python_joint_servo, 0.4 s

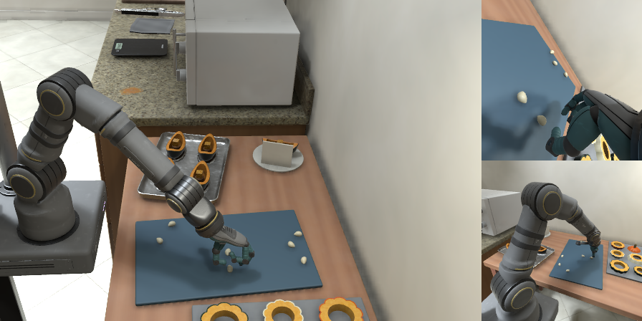R joints 23 19 -3 110 26 14 -51, 507 -194 900, -1 -20 -98, 100 -4 0, 15, tips 14 20 90, 14 59 92, 5 37 62. Torso joints 502. Base. Camera 412 -975 1746, 10 81 -58, 99 -9 5
arm.servo_j([0.404, 0.340, -0.051, 1.919, 0.461, 0.245, -0.885])
arm.gripper.move(0.015)
arm.move_thumb(0.014, 0.020, 0.090)
arm.move_index(0.014, 0.059, 0.092)
arm.move_middle(0.005, 0.037, 0.062)
torso.move(0.502)
base.move(0.000, 0.000, 0.000)

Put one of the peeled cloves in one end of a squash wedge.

arm.servo_j([0.424, 0.347, -0.026, 1.924, 0.473, 0.231, -0.909])
arm.move_thumb(0.015, 0.020, 0.090)
arm.move_index(0.014, 0.058, 0.091)
